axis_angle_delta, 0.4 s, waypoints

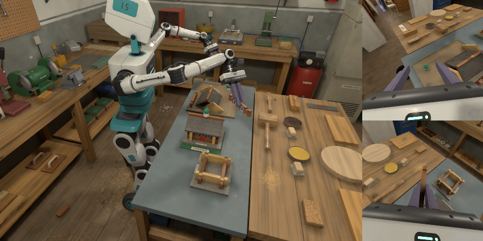R 665 -237 271, 33 -58 -74, -87 -50 0, 15. L 595 470 206, 64 -44 -62, -57 -82 0, 89. Base. Camera 481 -1260 881, -10 80 -59, 99 12 1

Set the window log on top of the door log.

right position: -7.7 -11.7 -5.2; rotation: -0.01 -0.01 -1.00 18.7; gripper: 0.0
left position: 0.0 0.0 0.0
base: 0.0 0.0 0.0
